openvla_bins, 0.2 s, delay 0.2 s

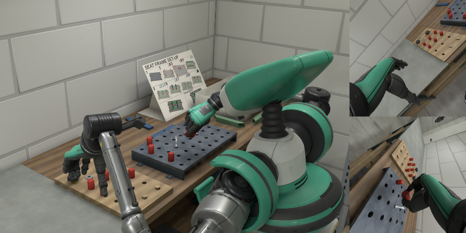R 63 66 1523, -40 65 65, -68 26 -68, 8, tips 15 31 123, 15 63 125, 7 44 64, -9 41 57, -21 40 53. L -203 160 975, -1 92 40, 62 32 -72, 96, tips 15 12 123, 21 -106 124, 4 -106 125, -13 -107 122, -28 -104 102. Base. Camera 804, 1 -92 -40

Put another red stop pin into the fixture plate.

128 128 126 109 147 121 0 128 128 128 128 128 128 128 128 128 127 129 127 128 128 128 128 128 128 128 128 128 255 128 128 128 128 128 128 128 128 128 128 128 128 128 128 128 128 128 128
